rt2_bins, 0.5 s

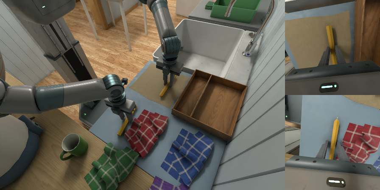R 612 -220 22, 0 0 -100, 99 10 0, 37. L 704 77 25, 0 0 -100, 100 -3 0, 23. Base. Camera 913 -423 669, -38 46 -81, 85 52 -11

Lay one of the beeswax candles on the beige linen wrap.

0 129 128 127 128 128 128 182 128 128 127 128 128 128 214 128 128 128
